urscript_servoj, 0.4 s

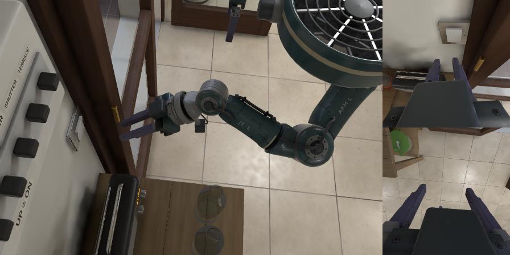R joints 93 7 -82 94 -86 98 -92, 295 15 1247, 0 0 -100, 0 -100 0, 80. L joints 37 54 -28 95 34 -60 34, 520 358 1234, 80 13 -59, 16 -99 -1, 24. Torso joints 806. Camera 386 701 1958, -2 -45 -89, -99 -9 7
servoj([1.6274, 0.1228, -1.4359, 1.6455, -1.5045, 1.7079, -1.6091]) # right
rq_move(0) # right
servoj([0.6442, 0.9406, -0.4813, 1.6645, 0.5930, -1.0388, 0.5911]) # left
rq_move(178) # left
set_torso([0.806])

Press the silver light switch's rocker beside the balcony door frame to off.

servoj([0.6713, 0.8356, -0.4954, 1.5300, 0.4491, -0.9025, 0.6040]) # left
rq_move(255) # left
